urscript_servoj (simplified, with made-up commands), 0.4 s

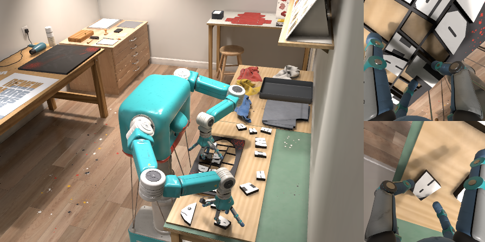R joints 58 74 -63 103 85 -81 -32, 446 -381 62, 0 0 -100, 30 95 0, 51, tips 0 -33 123, 96 0 109, 0 32 123, -93 0 112. L joints 80 19 -78 118 -103 90 19, 264 -1 69, 0 0 -100, -10 -100 0, 38, tips 0 26 123, 88 0 115, 0 -26 123, -92 0 113. Torso joints 419. Base. Camera 663 -1400 1212, -30 79 -54, 94 33 -4
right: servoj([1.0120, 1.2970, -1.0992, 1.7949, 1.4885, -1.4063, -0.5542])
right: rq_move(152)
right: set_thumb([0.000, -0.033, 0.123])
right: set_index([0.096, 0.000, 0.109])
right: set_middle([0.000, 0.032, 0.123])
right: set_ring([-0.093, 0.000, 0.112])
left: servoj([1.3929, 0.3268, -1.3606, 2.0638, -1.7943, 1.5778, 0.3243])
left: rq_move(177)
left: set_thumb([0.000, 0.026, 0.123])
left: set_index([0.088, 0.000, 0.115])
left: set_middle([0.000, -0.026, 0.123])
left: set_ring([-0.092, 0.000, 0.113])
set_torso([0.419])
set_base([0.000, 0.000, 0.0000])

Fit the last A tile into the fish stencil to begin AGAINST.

right: servoj([0.9946, 1.2777, -1.1393, 1.7780, 1.4603, -1.3570, -0.5534])
right: rq_move(164)
right: set_thumb([0.000, -0.028, 0.123])
right: set_index([0.097, 0.000, 0.108])
right: set_middle([0.000, 0.027, 0.123])
right: set_ring([-0.096, 0.000, 0.109])
left: servoj([1.3704, 0.3266, -1.3780, 2.0528, -1.8165, 1.5571, 0.3106])
left: rq_move(207)
left: set_thumb([0.000, 0.022, 0.122])
left: set_middle([0.000, -0.021, 0.122])
left: set_ring([-0.092, 0.000, 0.112])
set_torso([0.420])
set_base([0.000, 0.000, -0.0001])
